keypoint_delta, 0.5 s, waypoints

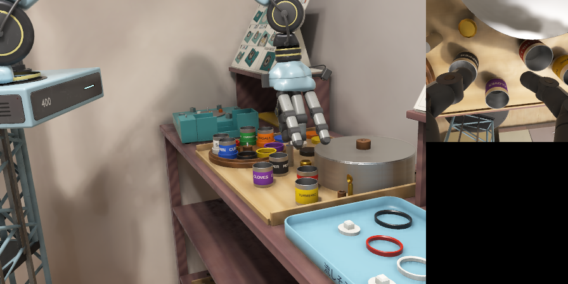R 166 285 1059, 1 100 -7, 16 -7 -98, 59, tips 0 -43 176, 30 124 157, 0 40 178, -30 125 157. Camera 402, -2 26 97, 100 7 0

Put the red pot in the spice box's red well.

R519528430501500505504500496t500500500i500500500m500500500r500500500
